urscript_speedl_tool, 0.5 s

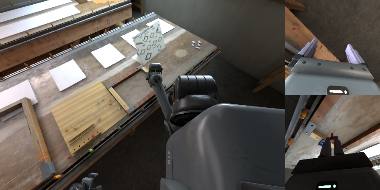R 64 700 536, -7 96 29, -99 -4 -11, 14. L -316 870 -157, 0 100 0, -12 0 -99, 94. Base. Head -83 60. Camera 1654, 0 87 50, 100 0 0

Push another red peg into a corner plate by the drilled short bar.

speedl(in_tool([0.031, -0.168, 0.113, 0.10, -0.10, 0.07]), a=5) # right
rq_move(235) # right
speedl(in_tool([0.000, 0.000, 0.000, 0.00, 0.00, 0.00]), a=5) # left
rq_move(0) # left
set_base([0.000, 0.000, 0.000])
set_head([0.00, 0.00])
